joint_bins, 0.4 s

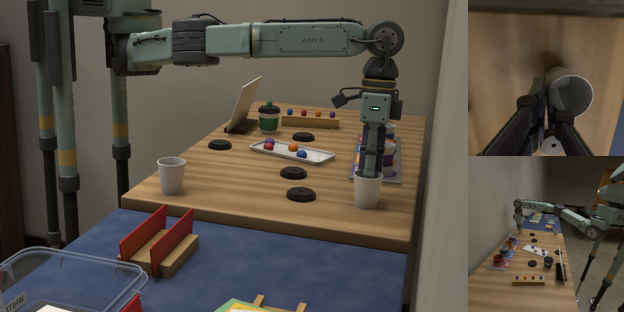R joints 50 102 -93 60 95 -94 10, 839 -246 69, 0 -12 -99, 0 -99 12, 1. Torso joints 598. Base. Camera 917 -1405 445, -28 91 -30, 95 30 3

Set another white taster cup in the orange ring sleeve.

120 145 132 123 140 114 131 0 128 128 128 128
